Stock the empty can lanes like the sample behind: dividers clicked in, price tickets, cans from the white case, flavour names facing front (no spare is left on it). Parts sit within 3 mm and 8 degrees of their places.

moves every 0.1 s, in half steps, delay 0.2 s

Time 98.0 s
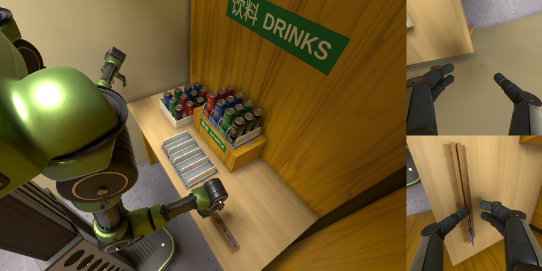C550 R529722327534591523576459550022t500480645i512519646m488519647e442665291 L374696515499597526403505476073t500545646i512456646m488456647e381652420

R532540460
R517530479497500505500
hold
hold
hold
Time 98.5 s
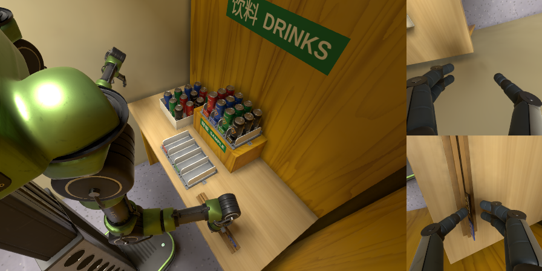C550 R537730317530593521578463550022t500480645i512519646m488519647e449666296 L374695515499597526403505476073t500545646i512456646m488456647e381652420

hold
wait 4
R499510496500500498500t500504500i500495500m500495500
R499522496
R499532496t500504500m500495500
R500534498t500504500i500495500m500495500
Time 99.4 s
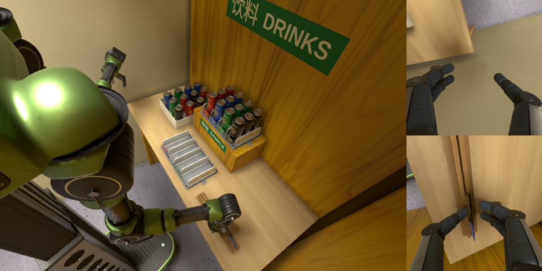C550 R537731317531593520578463551018t500482645i512517646m488517647e450666296 L374695515499597526403505476073t500545646i512456646m488456647e381652420

R500530498t500504500i500495500m500495500
R500522498t500504500i500495500m500495500
R500512498t500504500i500495500m500495500
Rt500504500i500495500m500495500
Rt500504501i500495500m500495500
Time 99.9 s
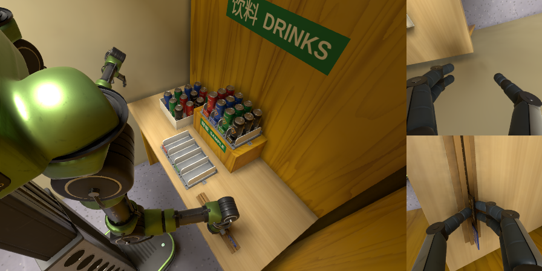C550 R537737316531593520578463551005t500488645i512510647m488509647e450666296 L374695515499597526403505476073t500545646i512456646m488456647e381652420

Rt500502499i500498499m500497499
Rt500508495i500493496m500493496
R500502498t500514492i500489494m500488494
Rt500515492i500488494m500488493
Rm500488494
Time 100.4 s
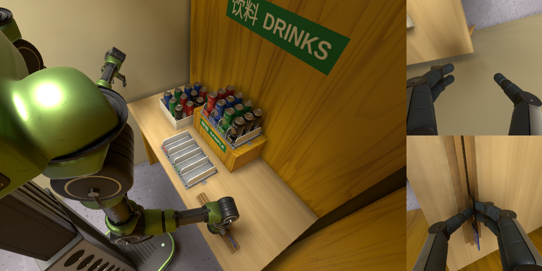C550 R537737316531593520578463551000t500490644i512507646m488506647e450666297 L374695515499597526403505476073t500545646i512456646m488456647e381652420

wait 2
R500472498
R498446498502500498500
R498418498503500491500
R494410501502500489500
R483418509504500487500
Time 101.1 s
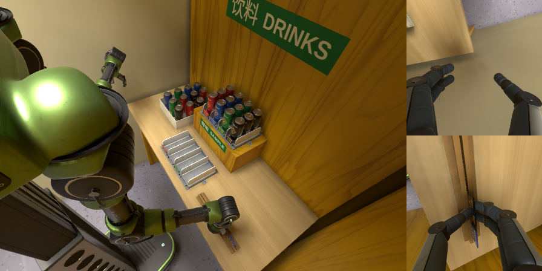C550 R537734316531593520578463551000t500491644i512506646m488506646e450666296 L374695515499597526403505476073t500545646i512456646m488456647e381652420

R469438522504500487500
R448464542
R428482562503500495500
R405494584504500501500
R391498598507500503500
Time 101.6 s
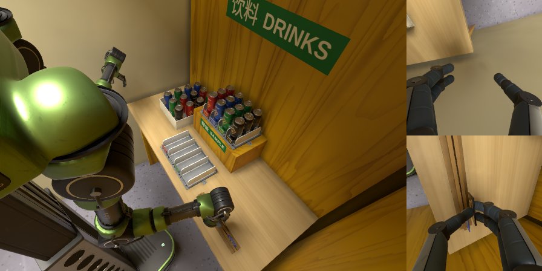C550 R533719320539590522575456550000t500491644i512506646m488506646e441665294 L374695515499597526403505476073t500545646i512456646m488456647e381652420

R385500610507500507500
R389500617510498508500
R394500626508498511500
R404500633508498511500
R413500631506498513500
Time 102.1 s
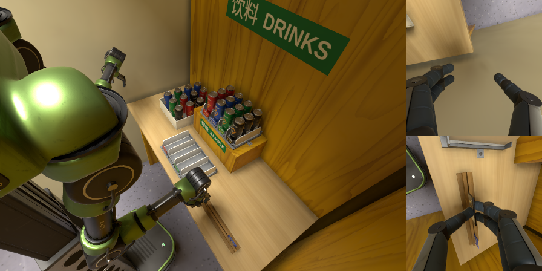C550 R511718341537589524576455548000t500491644i512506646m488506646e437662281 L374696515499597526403505476073t500545646i512456646m488456647e381652420

R422502623504498513500
R437506604500498514500
R452516584498498513500
R469536556490500512500
R484554533484500511500
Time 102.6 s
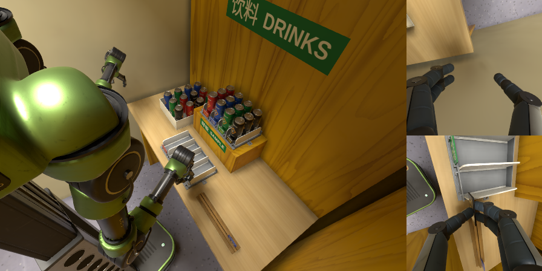C550 R493718368530591527578460547000t500491644i512506646m488506646e451665284 L374696515499597526403505476073t500545646i512456646m488456647e381652420

R493562516480500512500
R499556504481500509500
R500536500487500506500
hold
R499504496t500513494i500488494m500488494
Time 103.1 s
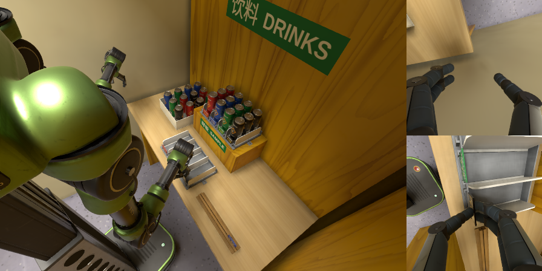C550 R489729376523596517581472551000t500491644i512506646m488506646e457666295 L374696515499597526403505476073t500545646i512456646m488456647e381652420

hold
hold
hold
hold
hold
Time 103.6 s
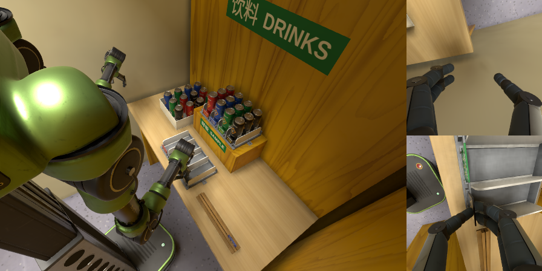C550 R489731375522597514582474552000t500491644i512506646m488506646e458666297 L374695515499597526403505476073t500545646i512456646m488456647e381652420

hold
R502506498500498502500
R502514500498498502500
R502520500
R502524498
R502524498
R499524496
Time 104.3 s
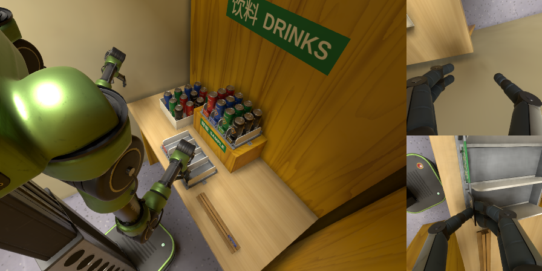C550 R489733376520597513581476553000t500491644i512506646m488506646e458666298 L374695515499597526403505476073t500545646i512456646m488456647e381652420

R498522498
R500512498
R500504500
hold
R500500498
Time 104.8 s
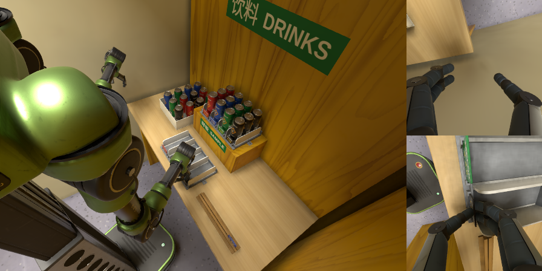C550 R489737376521597513581476553000t500492644i512506646m488506646e459666299 L374696515499597526403505476073t500545646i512456646m488456647e381652420

hold
hold
R500502498t500506497i500494497m500494497
Rt500499500i500499500m500499500
R500500498t500499500i500501500m500501500
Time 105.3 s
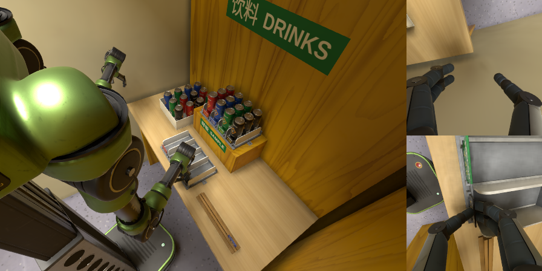C550 R489738376521597513581476553000t500491644i512506646m488506646e459666299 L374695515499597526403505476073t500545646i512456646m488456647e381652420

R499498496t500498500i500503500m500503500
R499496496t500497500i500504500m500504500
R499490496t500491501i500510500m500511500
R500472498506500499500
R501454496510500496500i500507500
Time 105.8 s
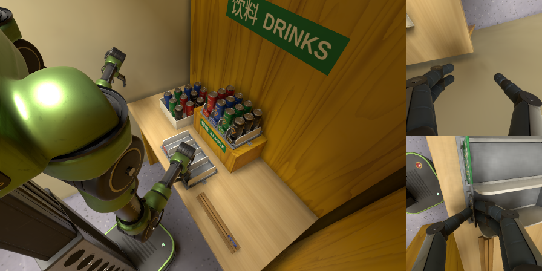C550 R489737376520597513581476553005t500488644i512510646m488510646e459666299 L374696515499597526403505476073t500545646i512456646m488456647e381652420

R507440484513500494500
R519436470515500491500
R539444444516500489500
R561454418514502487500
R579470393510502486500
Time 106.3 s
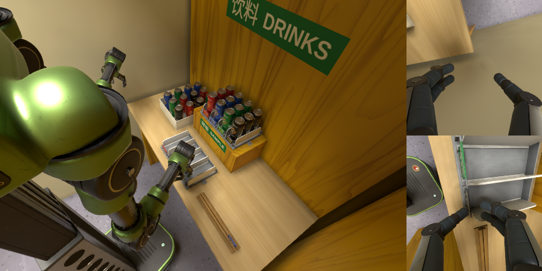C550 R491727373524595521580469551021t500480645i512518646m488519646e456666293 L374696515499597526403505476073t500545646i512456646m488456647e381652420

R592482376503502485500
R599492369500500486500
R602496364496502489500
R602500364494502491500
R604500364493502493500
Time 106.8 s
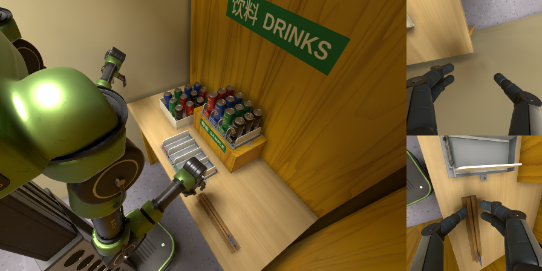C550 R509722350532591526577459548021t500480645i512518646m488519646e445664283 L374695515499597526403505476073t500545646i512456646m488456647e381652420

R604500364491502495500
R604502364491500497500
R600506367494500501500
R595512374494500503500
R584518390495502507500
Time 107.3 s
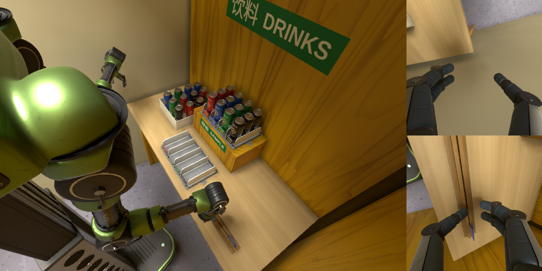C550 R531722322535591522576458550021t500480645i512518646m488519646e441665292 L374696515499597526403505476073t500545646i512456646m488456647e381652420

R571528408497502509500
R551536434
R533540456499500504500
R516528477
R506514489
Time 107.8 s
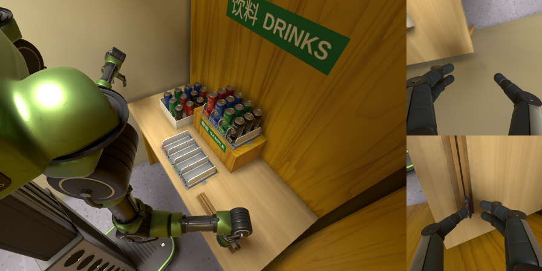C550 R546727302531593521578463550021t500480645i512518646m488519646e456666298 L374695515499597526403505476073t500545646i512456646m488456647e381652420

hold
hold
hold
hold
hold
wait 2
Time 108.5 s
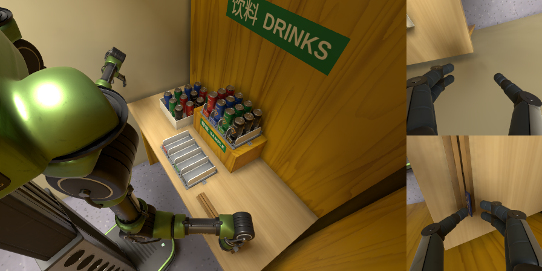C550 R548730300530593520578463550021t500480645i512518646m488519646e458666298 L374695515499597526403505476073t500545646i512456646m488456647e381652420

R500510500t500504500i500496500m500496500
R500522500
R500532500i500496500m500496500
R500534498t500504500i500496500m500495500
R500530498i500496500
R500522498t500504500i500496500m500495500
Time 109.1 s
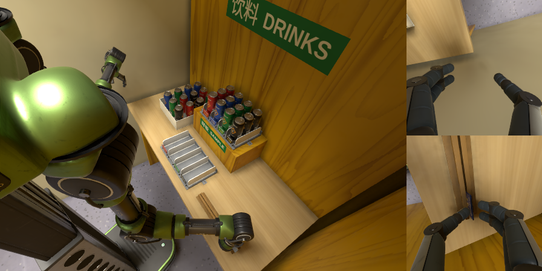C550 R548733301530593520578463550014t500484645i512515646m488515646e459666298 L374695515499597526403505476073t500545646i512456646m488456647e381652420

R500514498t500504500i500496500m500495500
R500506498500500498500t500504500i500496500m500495500
Rt500504500i500496500m500495500
Rt500499500i500495500m500498500
Rt500501500i500499500
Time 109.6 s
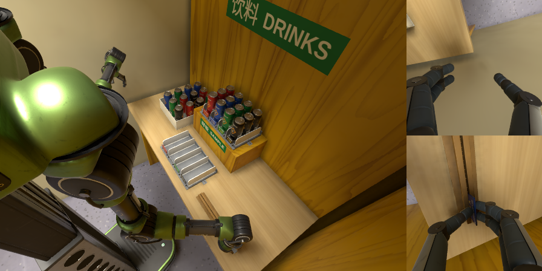C550 R548737301531593520578463550002t500490645i512509647m488509647e459666298 L374695515499597526403505476073t500545646i512456646m488456647e381652420

Rt500507497i500496498m500494497
Rt500514494i500492496m500490495
Rt500516492i500488494m500487494
hold
Rm500487494
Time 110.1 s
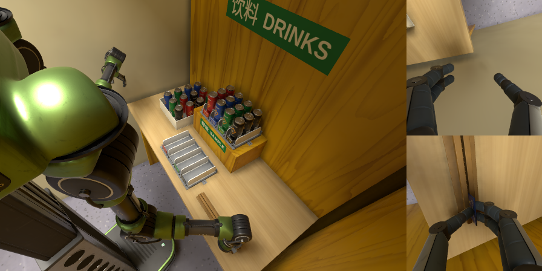C550 R548737301531593520578463550000t500492645i512507646m488507646e459666298 L374695515499597526403505476073t500545646i512456646m488456647e381652420

R500484498
R498460498
R493436505
R483422517499500496500
R462422539501500492500
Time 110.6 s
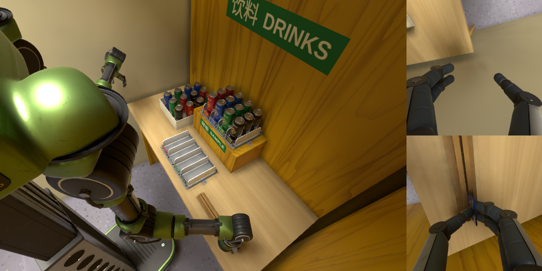C550 R548734301531593520578463550000t500492644i512507646m488507646e458666298 L374695515499597526403505476073t500545646i512456646m488456647e381652420

R440430563502500487500
R418446586504500487500
R403466604504500489500
R395482616507500495500
R391494621508500499500
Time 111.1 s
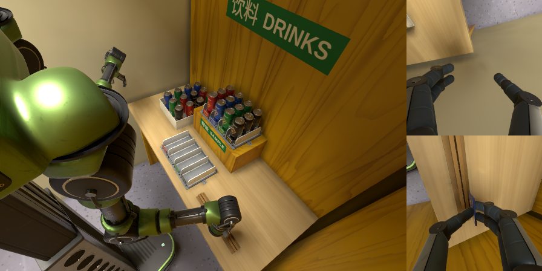C550 R537719313537591520575458550000t500492644i512507646m488507646e447666297 L374695515499597526403505476073t500545646i512456646m488456647e381652420

R392498623509500503500
R392500625509498506500
R395500628510498508500
R397502630508498511500
R400502633506498511500
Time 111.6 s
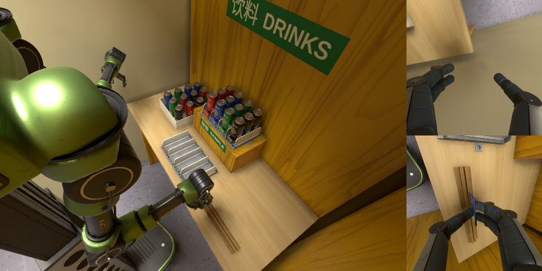C550 R514717339538589524575455548000t500492644i512507646m488507646e437663284 L374696515499597526403505476073t500545646i512456646m488456647e381652420

R402502635504498511500
R405500639504498511500
R405500641502500514500
R407500642498500514500
R410502644494500513500
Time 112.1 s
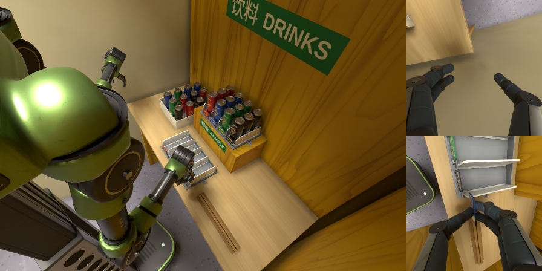C550 R493718367532591526578459548000t500492644i512507646m488507646e450665282 L374695515499597526403505476073t500545646i512456646m488456647e381652420

R415508641490498512500
R420516636486498511500
R431528618484500511500
R443542593485500509500
R462552562491500506500
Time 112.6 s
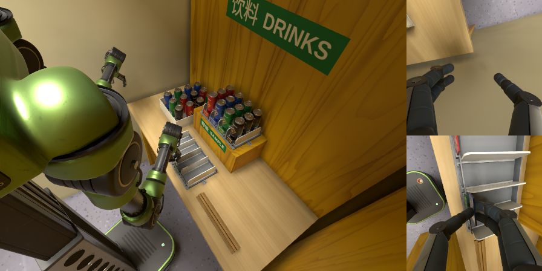C550 R475720397524595520581469550000t500492644i512507646m488507646e460666306 L374696515499597526403505476073t500545646i512456646m488456647e381652420

R479554532494500503500
R492544512
R498526500
hold
hold
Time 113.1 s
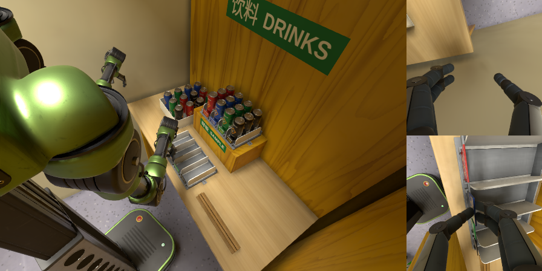C550 R468730408522597513582475552000t500492644i512507646m488507646e461663323 L374696515499597526403505476073t500545646i512456646m488456647e381652419

hold
hold
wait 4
R502506498500498502500
R502512498499496504500
R501520496
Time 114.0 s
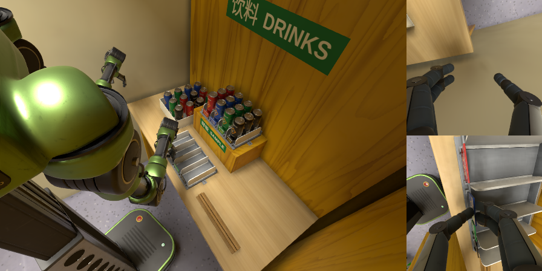C550 R468731408522597513582475552000t500492644i512507646m488507646e461663324 L374695515499597526403505476073t500545646i512456646m488456647e381652419

R501522496
R499524496
R500522498
R500518498
R500512498
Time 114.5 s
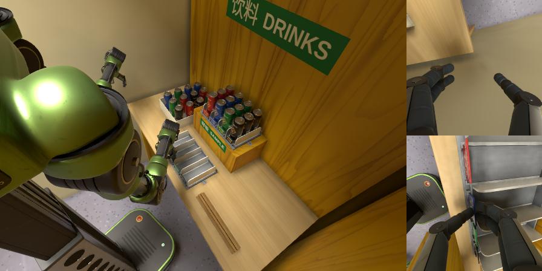C550 R468735408519597513581477553000t500492644i512507646m488507646e461662325 L374696515499597526403505476073t500545646i512456646m488456647e381652419

hold
Ri500488494
hold
hold
Rt500507497i500494497m500494497 L507496483500512502500
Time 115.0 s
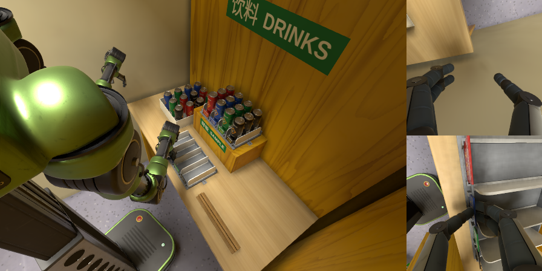C550 R468738408520597513581477553000t500492644i512507646m488507646e462662325 L374696515499597526403505476073t500545646i512456646m488456647e381652419

R500500498t500501500i500500501m500499500 L516496467501526504500
Rt500499500i500501500m500501500 L525496449499538508500
R501498496t500497500i500503500m500503500 L529496444499544508500
R501496496t500496499i500503499m500504499 L527496446499542508500
R502490498t500491500i500509500m500509500 L521498456501534506500
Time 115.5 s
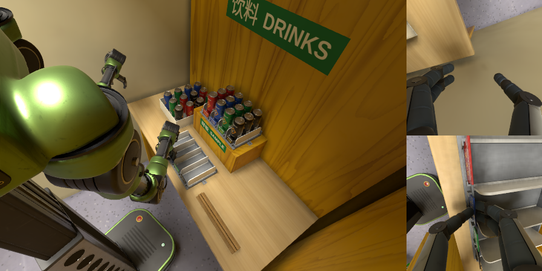C550 R468738408520597513581477553000t500491645i512508647m488508647e462662325 L376695511500597526401503487073t500545646i512456646m488456647e381655414

R500474498t500483500i500516500m500517500 L513498471501522504500
R502454498502502500500t500480501i500521500m500521500
R508438490502512502500i500516500m500516500
R521432482503524506500
R541438468503528508500
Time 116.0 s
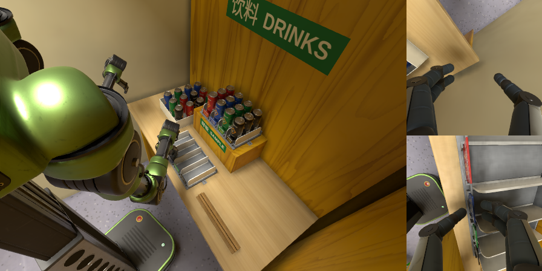C550 R468734408520597513581476553033t500474645i512523646m488524646e461663325 L380695503501597526401499510073t500545646i512456646m488456647e381660404

R557450457503530508500
R559468455503534508500
R554480458505542507500
R556488458506558511500
R566490448506574513500
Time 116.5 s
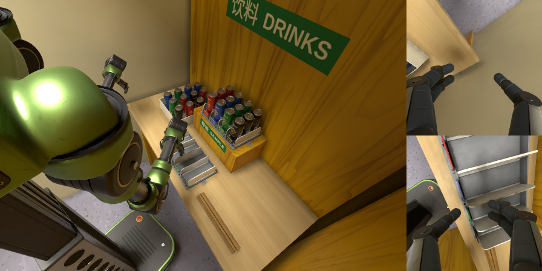C550 R477722402517598512591479536049t500467645i512532646m488533646e463664317 L381695503502597526401499510073t500545646i512456646m488456647e381660404

R590492433507584515500
R609496418507586515500
R626498407507586515500
R631500402504584513500
R633500401502584512500
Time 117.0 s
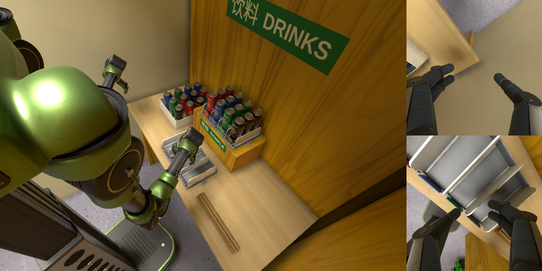C550 R493720390513599508598488485049t500467645i512532646m488533646e462666306 L380695503502597526401499510073t500545646i512456646m488456647e381660404

R633500401502584512500
R635498401500586510500
R633500401500586510500
R629500404497582509500
R622500409497578507500
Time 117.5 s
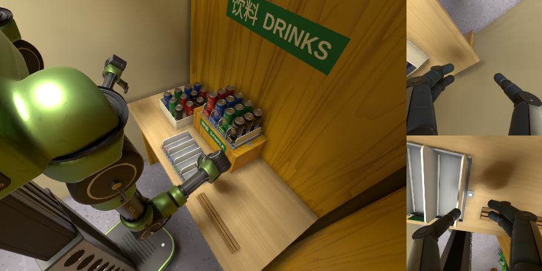C550 R521720370506600505571499429049t500467645i512532646m488533646e462666301 L381695503502597526401499510073t500545646i512456646m488456647e381660404

R608498420497568505500
R592498433497558505500
R572498447496546503500
R554500460496534503500
R532500474496522501500
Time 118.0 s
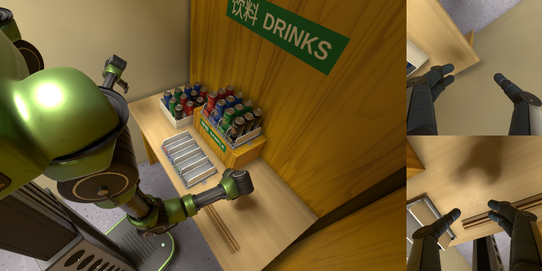C550 R545720352501600502523501403049t500467645i512532646m488533646e468666302 L381695503502597526401499510073t500545646i512456646m488456647e381660404

hold
R503498495
hold
hold
hold
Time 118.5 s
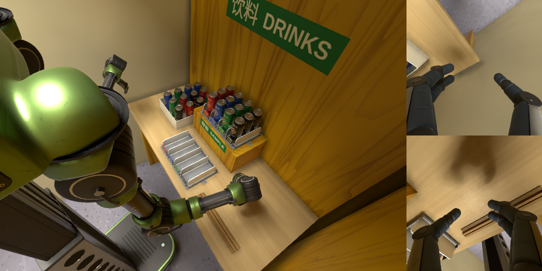C550 R553720346500600499507499400049t500467645i512532646m488533646e472665302 L381695503501597526401499510073t500545646i512456646m488456647e381660404

hold
hold
R498500500
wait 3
R500498498
R500490498e502490500 L500490498e500490502
R500478498e502478500 L500478498e500478502
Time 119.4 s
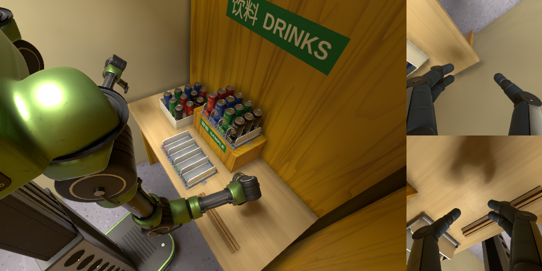C550 R553720347500600499507499400049t500467645i512532646m488533646e472665302 L381695503501597526401499510073t500545646i512456646m488456647e381660404

R500468498e502470500 L498468498e500470502
R500474498e502474500 L498474498e500474502
hold
hold
L500498498
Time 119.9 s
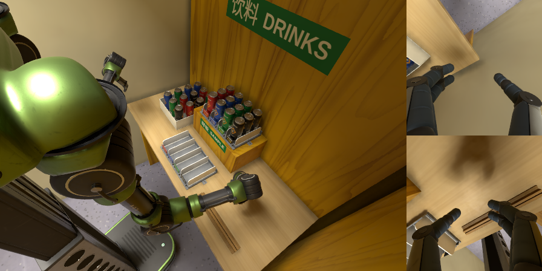C550 R553716347500600499507499400049t500467645i512532646m488533646e472661302 L381691503501597526401499510073t500545646i512456646m488456647e381656404

hold
hold
R498498498 B501503497
B503510488
B506521476
B510532463
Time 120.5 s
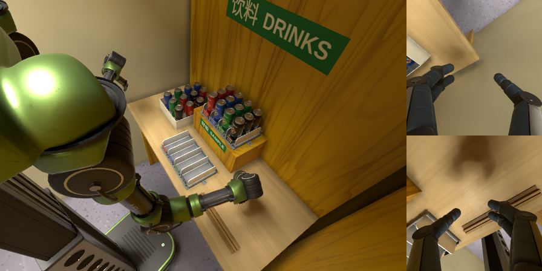C550 R553716347500600499507499400049t500467645i512532646m488533646e472661303 L381691503501597526401499510073t500545646i512456646m488456647e381656404

B514542452
B517550443
B519555436
B521559431
B522561429
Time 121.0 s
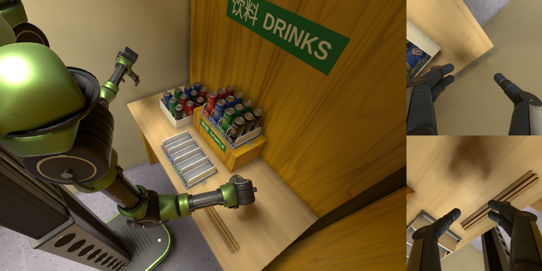C550 R546716341500600499492499400049t500467645i512532646m488533646e459661309 L399690521505597525403499525073t500545646i512456646m488456647e385655423

B521560429
B520557431
B519554436
B517548444
B513540454
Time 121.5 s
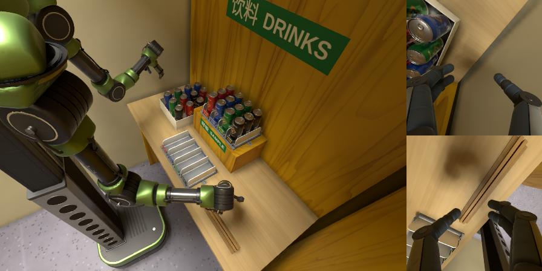C550 R532716334500600499467499406049t500467645i512532646m488533646e440661325 L436691546511597523413499549073t500545646i512456646m488456647e397655454

B509530465
B506520477
L496492490502500500500 B503508489
hold
hold
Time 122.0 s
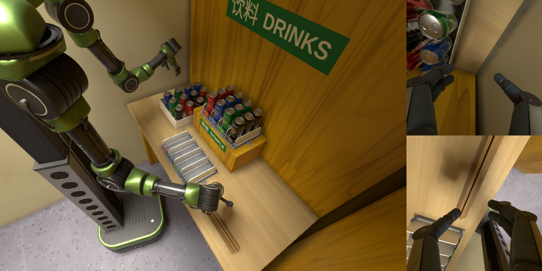C550 R523716333500600499452499412049t500467645i512532646m488533646e431661338 L461691557515597521421499562073t500545646i512456646m488456647e409656471

hold
hold
hold
L527508501499516506500
L556512496496534513500
